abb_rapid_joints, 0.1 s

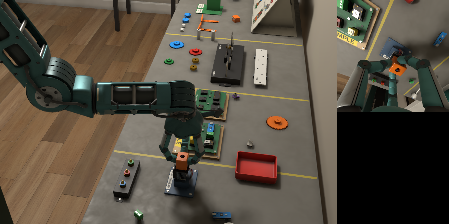R joints -17 18 70 39 -79 100, 460 189 86, 0 0 -100, 5 -100 0, 18, tips 0 -9 146, 19 11 151, -19 11 151. Torso joints 842. Base. Camera 616 -597 839, -19 77 -61, 97 24 0
MoveAbsJ [-17.3,18.2,69.6,39.1,-79.0,99.8], vmax, fine, tool0;
g_MoveTo 18.3;
Set_thumb [0.0,-9.2,145.9];
Set_index [18.8,10.8,150.7];
Set_middle [-18.6,10.8,150.7];
Set_torso [842.0];
Set_base [0.0,0.0,0.0];

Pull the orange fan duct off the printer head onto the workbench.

MoveAbsJ [-17.3,17.9,73.4,38.9,-81.7,102.0], vmax, fine, tool0;
g_MoveTo 22.9;
Set_thumb [0.0,8.6,133.9];
Set_index [-22.2,-12.2,115.8];
Set_middle [22.4,-12.3,115.7];
